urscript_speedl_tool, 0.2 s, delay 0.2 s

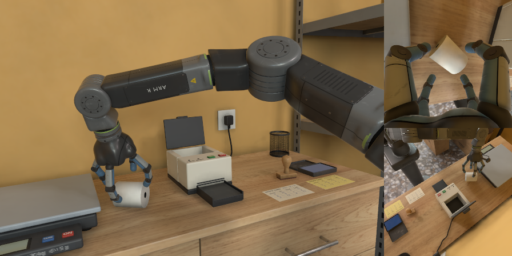R -182 252 700, 9 91 41, 98 0 -20, 92, tips 0 -54 147, 54 0 147, 0 54 146, -54 0 147. Camera 330, -1 17 99, 100 4 0

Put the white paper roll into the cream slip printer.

speedl(in_tool([0.000, 0.000, 0.000, 0.00, 0.00, 0.00]), a=5)
rq_move(98)
set_thumb([0.000, 0.000, 0.000])
set_index([0.000, 0.000, 0.000])
set_middle([0.000, 0.000, 0.000])
set_ring([0.000, 0.000, 0.000])
